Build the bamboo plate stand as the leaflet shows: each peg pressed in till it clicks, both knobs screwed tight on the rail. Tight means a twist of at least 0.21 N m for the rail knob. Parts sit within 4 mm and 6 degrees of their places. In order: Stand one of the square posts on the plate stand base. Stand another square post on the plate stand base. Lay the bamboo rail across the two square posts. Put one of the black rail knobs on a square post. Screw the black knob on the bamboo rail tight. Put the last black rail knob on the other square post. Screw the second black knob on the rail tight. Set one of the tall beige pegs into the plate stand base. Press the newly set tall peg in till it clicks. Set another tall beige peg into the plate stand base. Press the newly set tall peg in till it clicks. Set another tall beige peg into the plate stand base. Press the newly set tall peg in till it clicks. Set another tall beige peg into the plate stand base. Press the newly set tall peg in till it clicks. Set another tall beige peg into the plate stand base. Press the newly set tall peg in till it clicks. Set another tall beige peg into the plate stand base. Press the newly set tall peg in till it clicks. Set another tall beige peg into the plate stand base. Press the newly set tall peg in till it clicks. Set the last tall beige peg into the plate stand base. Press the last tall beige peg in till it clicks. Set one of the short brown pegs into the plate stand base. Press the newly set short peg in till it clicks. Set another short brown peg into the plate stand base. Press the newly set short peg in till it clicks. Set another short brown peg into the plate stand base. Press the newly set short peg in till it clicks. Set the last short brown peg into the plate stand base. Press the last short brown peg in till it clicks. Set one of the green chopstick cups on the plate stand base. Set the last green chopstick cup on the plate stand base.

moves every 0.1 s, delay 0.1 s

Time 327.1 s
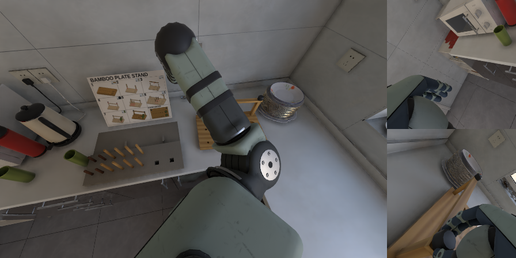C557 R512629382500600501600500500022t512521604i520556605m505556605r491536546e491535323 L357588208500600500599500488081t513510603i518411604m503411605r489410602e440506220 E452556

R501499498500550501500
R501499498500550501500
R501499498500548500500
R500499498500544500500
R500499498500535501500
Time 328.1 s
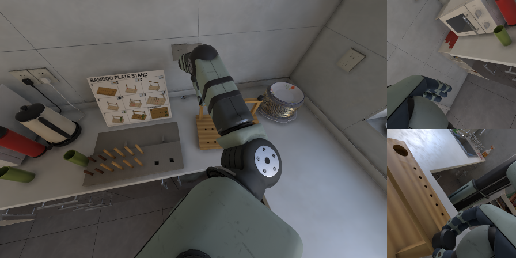C557 R512629381500600500531500405022t513521604i520556605m505556605r491536546e508552341 L357588208500600500599500488081t513510603i518411604m503411605r489410602e440506220 E452556

R500499499500498501500t501504499i500497499m500499499
R501499498500497500500t500499500i501500500m500501500
R501499498500496500500i500501500
R500499499500492500500m500501500
R500499499500485500500t500499500i499501500m500501500
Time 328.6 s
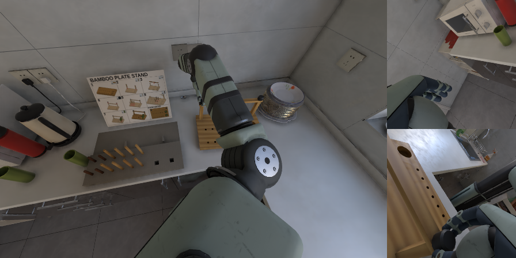C557 R512629381500600500536500407025t512519604i520558606m505557605r491536546e507552341 L357588208500600500599500488081t513510603i518411604m503411605r489410602e440506220 E452556

R500499498501473500500t500498500i500503500m500503500
R500499499501462500500t500493500i500508500m500508500r500499502
R500499499500455500500t500493500i500508500m500509500r500499504
R500499499500451500500t500495500i500505500m500506500r500500505
R501499499500450500500m500502500r500499505e477476472
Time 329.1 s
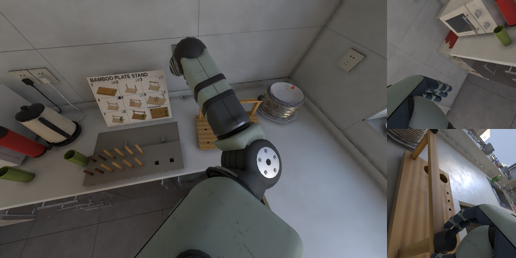C557 R512629381500600500585500448040t513513604i520566606m505565605r491535549e499545334 L357588208500600500599500488081t513510603i518411604m503411605r489410602e440506220 E452556

R501499499500450500500r500499504
R500499499500449500500r500499503
R500499499501449500500r500499502
R501499500501450500500
R501499500500450500500r500500501
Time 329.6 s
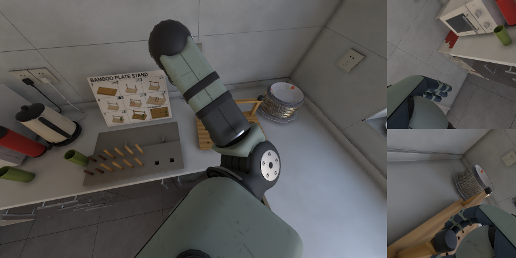C557 R512629382500600500592500540042t512512604i520566606m505566605r491534555e490533320 L357588208500600500599500488081t513510603i518411604m503411605r489410602e440506220 E452556

R500499500500450501500
R500500500500450501500
R501500500500449500500
R501499500500450500500
R501499500500450501500
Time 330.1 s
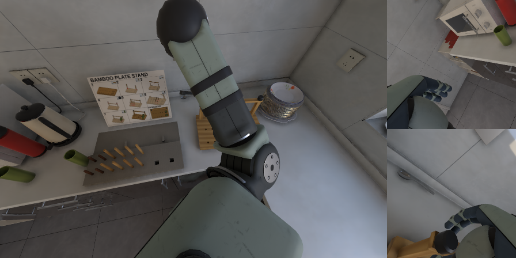C557 R512630381501600499520501598042t512512604i520566606m505566605r491534555e496524317 L357588208500600500599500488081t513510603i518411604m503411605r489410602e440506221 E452556

R501500500500451501500
R501500500500450501500
R501499500500449501500
R500498500500449501500
R500499499500449500500
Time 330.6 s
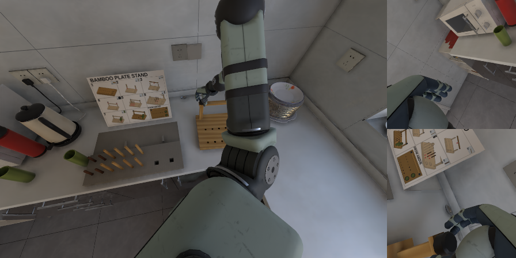C557 R511629381500600500433500575042t512512604i520566606m505566605r491534555e522523329 L357588208500600500599500488081t513510603i518411604m503411605r489410602e439506220 E452556

R501500498500449500500
R501499498500450500500
R501499499500452500500
R501499499500456500500t500502500i500498500m500499500
R501499498500465500500t500505500i500495500m500495500
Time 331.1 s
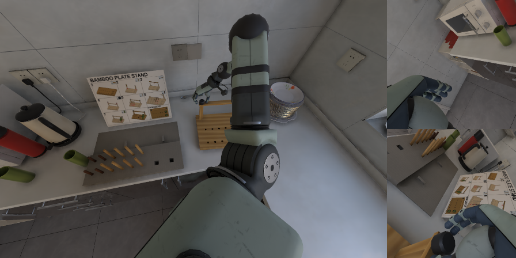C557 R511629381500600500400500490042t512512604i520566606m505566605r491534555e533536338 L357588208500600500599500488081t513510603i518411604m503411605r489410602e439506220 E452556

R501499498500476500500t500508500i500492500m500492500
R500499498500487500500t500510500m500493500
R500499498499497500500t500504500i500494500m500495500
R500499498499502500500t500499500i500498500m500498500
R500499498500505500500t501507498i499495499m500497499r500500499
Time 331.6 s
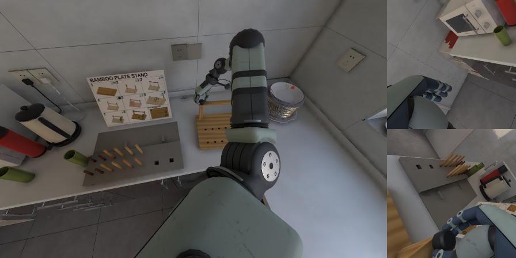C557 R512629381500600500408500461026t513520605i520558606m505558605r491534555e536544342 L357588208500600500599500488081t513510603i518411604m503411605r489410602e439506220 E452556

R500499498501511500500t502518495i499491497m500493497r500500497
R500499499500518500500t503525492i498488496m500490496
R499498499500528500500t502522492
R499498498500538500500t503522493i498487497m499489497r500500498
R500498498501544500500t504521494i499488497m499490497r500500498
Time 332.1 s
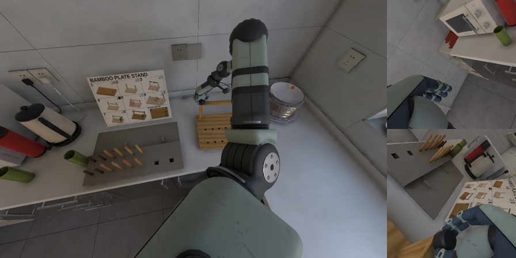C557 R511630381500600499400500496021t511523604i520556605m506556604r491534552e534538339 L357588208500600500599500488081t513510603i518411604m503411605r489410602e439506220 E452556

R500499498501548500500t504519494i499489497r500500498
R500499499500550499500t504516495i499491497m500493497r500500498
R500499499500550499500t504512497i498493498m500495498r500501498e470481481
R500499499501550499500t504510498i499494499m500496499r500501498
R500500499501549499500t503509498i499495499m500497499r500501498
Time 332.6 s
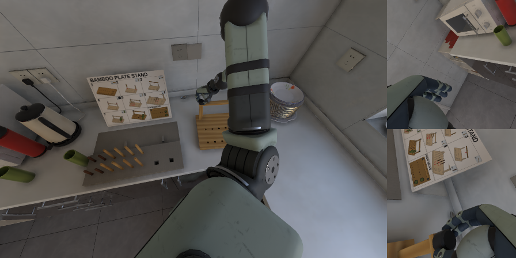C557 R511629381500600500437500577022t512522604i520556605m505556605r491535549e524524330 L357587208500600500599500488081t513510603i518411604m503411605r489410602e439506220 E452556

R500500499500549500500t503508498
R500500499500549500500m500498499r500501499
R500500499500549499500m500497499r500501499
R499500500500549499500t503510498i499494498m500496499
R500500500500550500500t503512497i499493498m500495498
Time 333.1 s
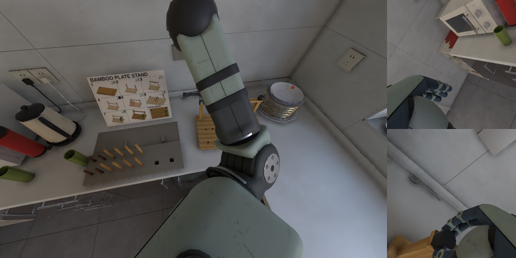C557 R512629381500600500523500597023t512521604i520556606m505556605r491536547e500523319 L357588208500600500599500488081t513510603i518411604m503411605r489410602e440506221 E452556

R500500500501551500500t503513497
R500500499500551499500t503514497i498492498m500494498
R500499499500551499500
R500499499500551500500t504514496
R501500500500550500500t505513497
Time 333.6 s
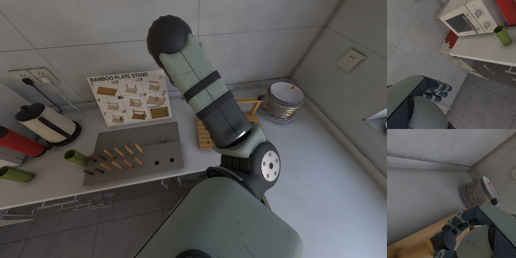C557 R512629382500600501593499537022t511522604i520556605m505556605r491536547e490531318 L357588208500600500599500488081t513510603i518411604m503411605r489410602e440506220 E452556

R501499499500551500500
R501499498500551500500t506511497i499493498m500495498
R501499498500550501500t507511498
R501499498500550501500t508510498i499494499
R501499498500547500500m499495499
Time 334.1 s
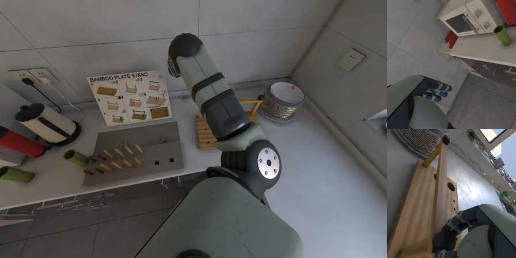C557 R512629381500600501584500446022t509521604i521556605m506556605r491536547e496542331 L357587208500600500599500488081t513510603i518411604m503411605r489410602e440506220 E452556

R501499498500544500500m499496499
R501499498500536500500t509509498
R501499499499526501500t508507499i498495499m500497499
R503499499500515500500t503503500i500498500m500501501
R504499499500506500500t500499500i501500500m500503501
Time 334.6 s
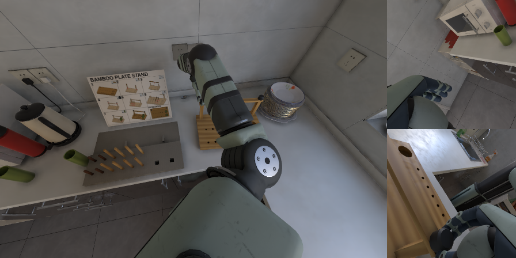C557 R512629381500600500533500406020t508522604i520556606m505553604r491536547e507552341 L357588208500600500599500488081t513510603i518411604m503411605r489410602e441506220 E452556

Ri501500500m500503501
Rt500499500i500501500m500503500
Rt501499500i500502500m500503500
Rt501498500i500503500m500503500
Rt502494500i500507499m500506500r500499502
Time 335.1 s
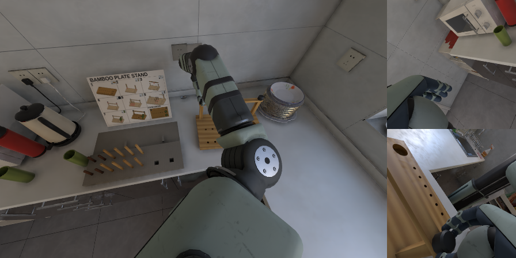C557 R512629381500600500531500405026t507519604i521558606m505558605r491536547e508552341 L357587208500600500599500488081t513510603i518411604m503411605r489410602e440506220 E452556

Rt504492500i499509499m500508500r500499504
Rt504495500i499507499r500499504
Rt503498500i499503500r500499505
Rt502500500r500499504
Rr500499504
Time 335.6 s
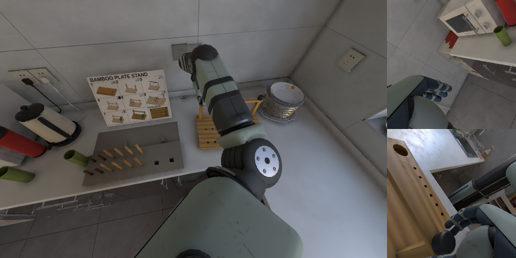C557 R512629381500600500531500405042t511512604i520567605m505566605r491534552e508552341 L357587208500600500599500488081t513510603i518411604m503411605r489410602e440506220 E452556

hold
hold
R501499499500491500500
R501499499500481500500
R500499499501471500500
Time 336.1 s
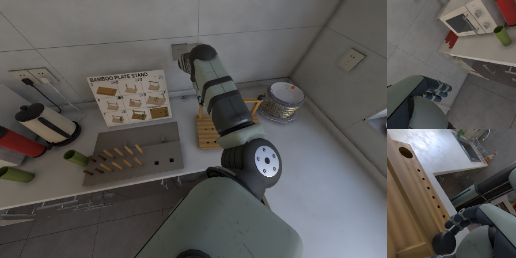C557 R512629381500600500540500408041t512512604i520566605m505566605r491534555e507552341 L357587208500600500599500488081t513510603i518411604m503411605r489410602e440506220 E452556

R500499499501463500500
R500499498500457500500
R500499499500454500500
R501499499500456500500e479479476
R501499499500459500500t501502500i500498500m500498500
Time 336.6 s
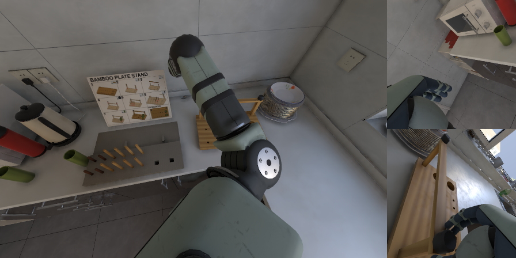C557 R512629382500600500592500461041t512512604i520566605m505566605r491534555e497543332 L357588208500600500599500488081t513510603i518411604m503411605r489410602e440506220 E452556

R500499499501468500500t501505500i500495500m500495500
R500499499501478500500t500509500i500492500m500492500
R500500499500489500500t500509500i500495500m500495500
R501500500500499500500t500503500i500495500m500495500
Rt500498500i500498500m500498500
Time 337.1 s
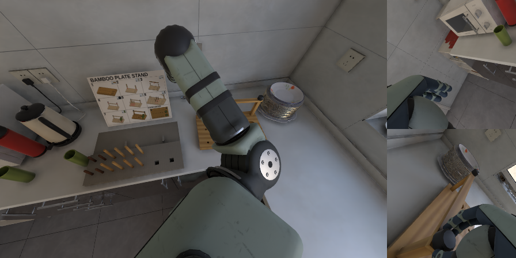C557 R512629382500600500600500503027t512520604i520559605m505559605r491534555e491536324 L357588208500600500599500488081t513510603i518411604m503411605r489410602e440506220 E452556

R502500499500504500500t501508499i499495499m500496499r500500499
R501499499500511500500t502517496i499492498m500493497r500500497
R501499499500518500500t501511497i499495498m500496498
R501499499500528500500t502511497i499495499m500495498
R501499499500536500500t503512497i499494499m500494498r500500498
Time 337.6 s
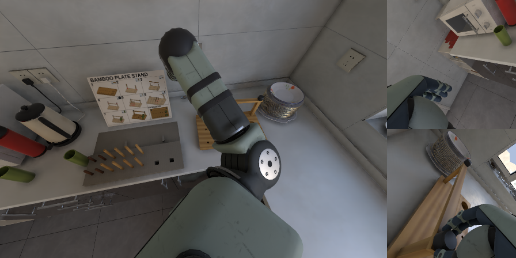C557 R512629382500600500598500482023t510522604i520556605m505558605r491534553e492538326 L357588208500600500599500488081t513510603i518411604m503411605r489410602e440506220 E452556

R501499499500542500500t506514496i499493498m500491497r500500498
R500499499501545500500t507516495m499489496r500500498
R500499498500544500500t509517495i498494498m499487495r500500498
R501498498500541500500t510520494i498490497m499487495r500501498
R501498498500532500500t512519495m500488496r500501498
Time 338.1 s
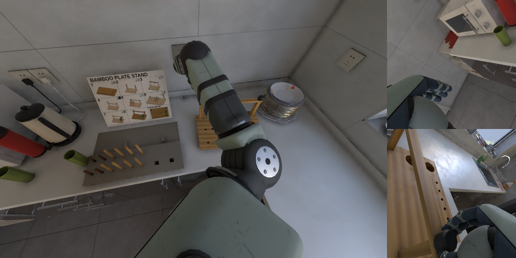C557 R512630381500600500557500418021t506523603i520555605m505557605r491534550e502548337 L357588208500600500599500488081t513510603i518411604m503411605r489410602e440506220 E452556

R500498498500523501500t511514497i499493498m500491497r500500499
R500498498500513501500t505505499i499499499m499497499r500499500
Rt500500499i500502500m499500499r500499501
hold
Rt500499500i500502501m500500499
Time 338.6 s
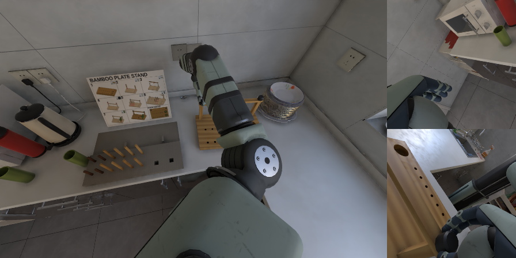C557 R512630381500600500531500405023t505522603i521555604m506560605r491534549e508553341 L357587208500600500599500488081t513510603i518411604m503411605r489410602e439506220 E452556

Ri499502500
Rt500497500i499504500m500502500
Rt502493500i499508500m499506500r500500502
R500499498t505492501i499509500m500507501r500500504
Rt505494501i500505500m500504500r500500504
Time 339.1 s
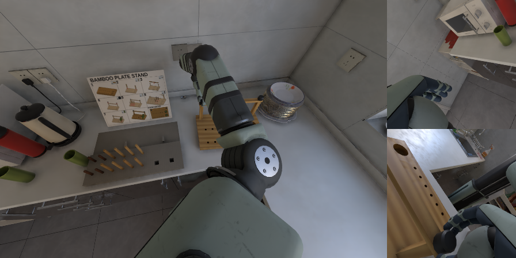C557 R512629381500600500531500405034t507516603i520563605m505564605r491533551e508552341 L357588208500600500599500488081t513510603i518411604m503411605r489410602e440506220 E452556

Rt504497501m500501500r500500503
Rr500500502
Rt502500500
Rr500500501
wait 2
R500499498500491500500
R500499498500481500500
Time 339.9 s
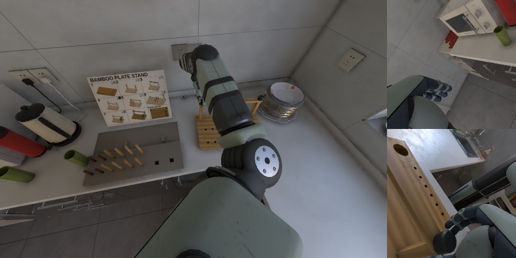C557 R512629381500600500531500405041t512512604i520566605m505566605r491533555e508552341 L357588208500600500599500488081t513510603i518411604m503411605r489410602e440506220 E452556

R500499498501471500500
R500499498501463500500
R500499498500457500500
R500499498500453500500
R500499499500455500500
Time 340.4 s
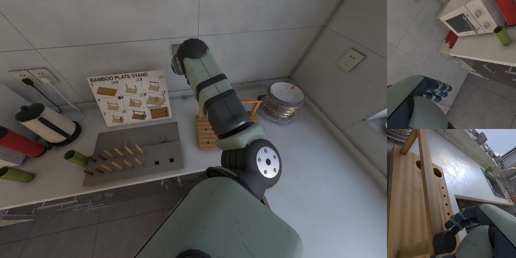C557 R512629381500600500578500438041t513512604i520566605m505566605r491533555e499545335 L357588208500600500599500488081t513510603i518411604m503411605r489410602e440506220 E452556

R500499499500459500500t500502500i500499500m500499500e481482476
R501499499501468500500t500505500i500495500m500495500
R501499498501478500500t500508500i500492500m500492500
R501499499500489500500t500510500i500490500m500490500
R500499500500498500500t500505500i499498500m500498500
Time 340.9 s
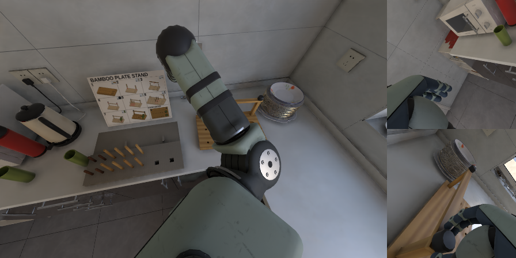C557 R512629381500600500600500501033t513517604i520562605m505562605r491533555e491536324 L357588208500600500599500488081t513510603i518411604m503411605r489410602e440506221 E452556

R501500500500503500500t500498500i500501500m500500501
R501500499500505500500t501504499i499497499m500498499
R501500499500510500500t502514496i499492498m500492497r500501498
R501499500500518500500t502523493i499488497m500488496r500500497
R501499500500528500500t502517495i499491498m500492497
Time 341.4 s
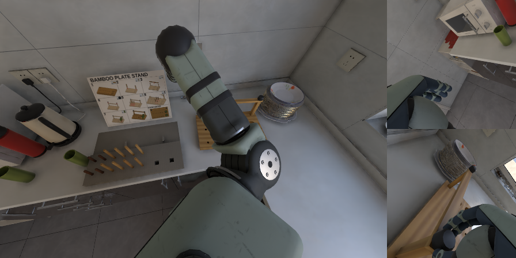C557 R512629381500600500600500495024t512521604i520558605m505557605r491534555e492537325 L357588208500600500599500488081t513510603i518411604m503411605r489410602e440506220 E452556

R501499500501536500500t505519495i499490498m499491497r500500498
R501499499501542500500t508522493i498490497m499489496r500500498
R501499498500545500500t510523492i498490497m499487495r500500498
R500499498500544500500t513521494i498492498r500500498
R501499499500540500500t514518495m500492497r500501498
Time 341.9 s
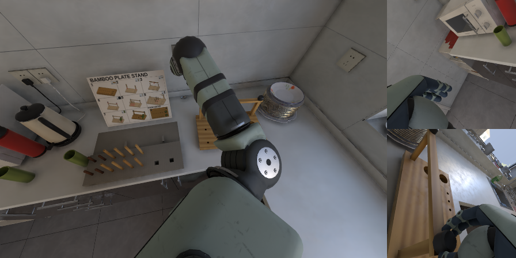C557 R512629381500600500574500433019t505524603i521555605m505555604r491534551e499546335 L357588208500600500599500488081t513510603i518411604m503411605r489410602e440506220 E452556

R503499499500532501500t514515496i498493498m500495498r500501498
R504499499500524500500t510510498i498495499m500499500
R506500499500512500500t503502500i500498500m500502501r500499500
R506501500500504500500t498498500i501500500m500504501r500499501
R505501500t499497500i501501500
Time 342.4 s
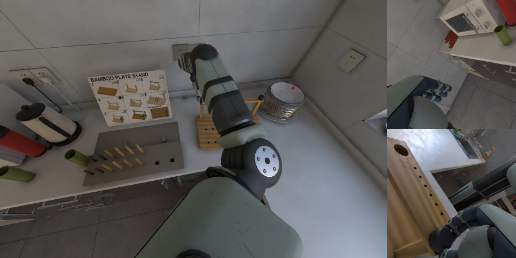C557 R512629381500600500532500405015t505526603i520555605m505550603r491534549e509552341 L357588208500600500599500488081t513510603i518411604m503411605r489410602e441506220 E452556

Ri501502500m500503500r500500501
Rt502499500i500502500m500503500
Rt503497501i500504500m500504501
Rt506492501i500507500m500507501r500500502
Rt509489501i499508500m500509501r500500504
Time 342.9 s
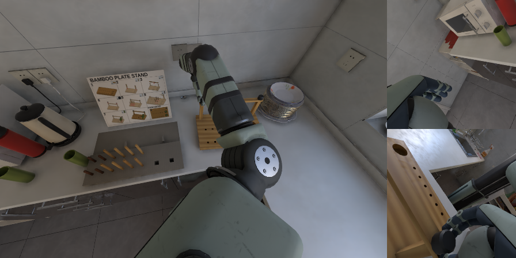C557 R512629381500600500531500405023t502521603i521558605m505556604r491534550e508552341 L357588208500600500599500488081t513510603i518411604m503411605r489410602e440506220 E452556

Rt511490501m500508501r500500504
Rt506495501r500500503
Rt502500500r500500502
Rt499502500m500501500
hold
hold
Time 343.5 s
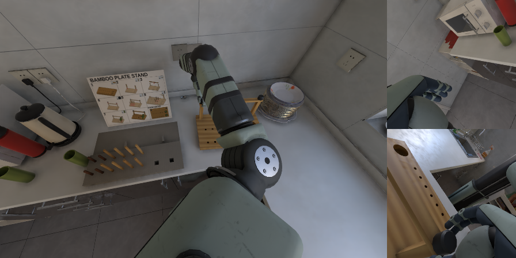C557 R512629381500600500531500405042t513512604i520566605m505566605r491534555e508552341 L357588208500600500599500488081t513510603i518411604m503411605r489410602e440506220 E452556

R501490498
R501482498
R500480498
R500482498
R500489499
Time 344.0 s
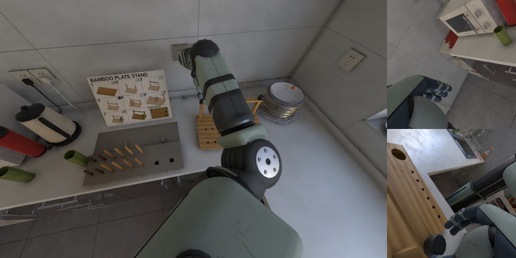C557 R512623381500600500531500405041t512512604i520566605m505566605r491534555e508549340 L357588208500600500599500488081t513510603i518411604m503411605r489410602e440506220 E452556

hold
R500499499
hold
R501499497
R502500492
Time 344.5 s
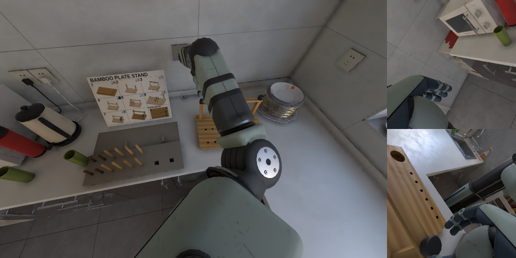C557 R512621381500600500531500405041t512512604i520566605m505566605r491534555e507548339 L357588208500600500599500488081t513510603i518411604m503411605r489410602e440506220 E452556

R504501487
R505501484
R505501485
R504503489
R502506494
